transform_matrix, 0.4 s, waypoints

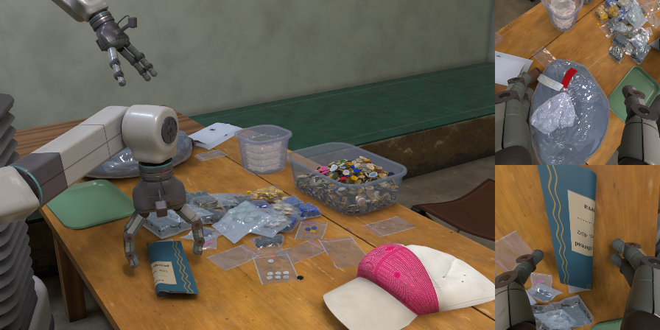R 521 -161 40, 1 0 -100, -99 -10 -1, 98, tips 0 -59 145, 12 57 146, -12 57 146. L 474 425 239, 45 -32 -84, -44 -89 10, 126, tips 0 76 145, 12 -74 147, -12 -74 147. Camera 549 -1233 590, 11 93 -34, 99 -13 -4
right matrix: 0.102 -0.995 0.009 0.521 -0.995 -0.102 0.000 -0.161 0.001 -0.009 -1.000 0.040; gripper: 0.098; thumb: 0.000 -0.059 0.145; index: 0.012 0.057 0.146; middle: -0.012 0.057 0.146
left matrix: 0.779 -0.442 0.446 0.474 -0.323 -0.891 -0.319 0.425 0.538 0.105 -0.836 0.239; gripper: 0.126; thumb: 0.000 0.076 0.145; index: 0.012 -0.074 0.147; middle: -0.012 -0.074 0.147

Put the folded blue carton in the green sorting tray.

right matrix: 0.102 -0.995 0.020 0.524 -0.995 -0.102 -0.001 -0.168 0.003 -0.020 -1.000 0.039; gripper: 0.079; thumb: 0.000 -0.049 0.145; index: 0.012 0.045 0.147; middle: -0.012 0.045 0.147
left thumb: 0.000 0.075 0.146; middle: -0.012 -0.075 0.147
